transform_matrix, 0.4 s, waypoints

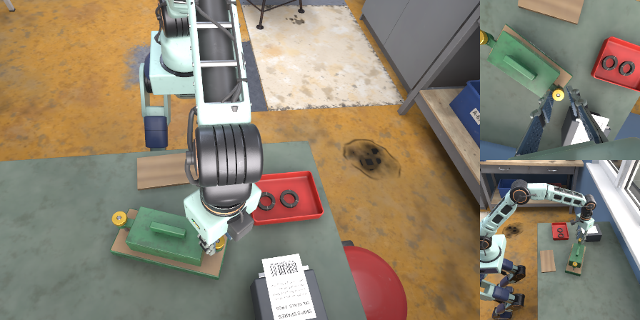R 620 49 112, 0 0 -100, -55 84 0, 35. Base. Camera 798 14 660, -53 15 -84, 13 99 9
matrix: -0.837 -0.548 -0.001 0.620 -0.548 0.837 0.000 0.049 0.001 0.001 -1.000 0.112; gripper: 0.035
base: 0.000 0.000 0.000

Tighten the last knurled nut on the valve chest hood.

matrix: -0.834 -0.551 -0.002 0.620 -0.551 0.834 0.001 0.049 0.001 0.001 -1.000 0.111; gripper: 0.038
